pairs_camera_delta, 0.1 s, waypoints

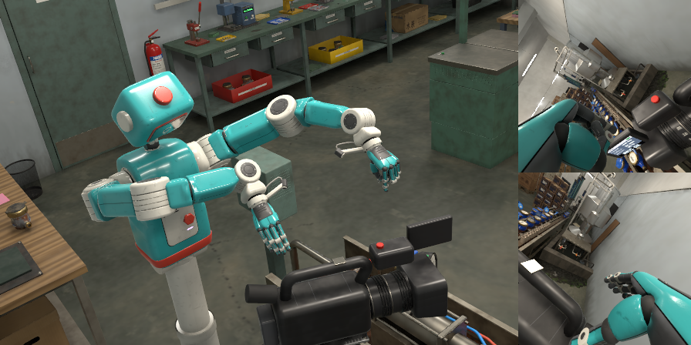R 50 146 1192, 42 86 30, 15 26 -95, 63, tips 10 -8 81, 14 70 82, 2 70 82, -8 70 80, -18 67 69. L 277 34 1236, 23 93 29, -40 -19 90, 0, tips 14 -29 53, 11 -32 82, 4 -29 49, -7 -27 44, -15 -26 39. Camera 2224, -14 -87 -48

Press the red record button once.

R: position x=+0 y=+1 z=-1 rotation rx=+0.0 ry=-0.2 rz=-0.1 thumb thumb_x=+0 thumb_y=+0 thumb_z=+0 index index_x=+0 index_y=+0 index_z=+0 ring ring_x=-1 ring_y=+0 ring_z=+0 little little_x=+0 little_y=+2 little_z=-1 | L: position x=+0 y=+1 z=-2 rotation rx=+0.1 ry=+0.0 rz=-0.1 thumb thumb_x=+1 thumb_y=-1 thumb_z=+0 index index_x=+0 index_y=+0 index_z=+0 middle middle_x=+0 middle_y=+0 middle_z=+1 ring ring_x=+0 ring_y=+0 ring_z=+0 little little_x=+0 little_y=+0 little_z=+0
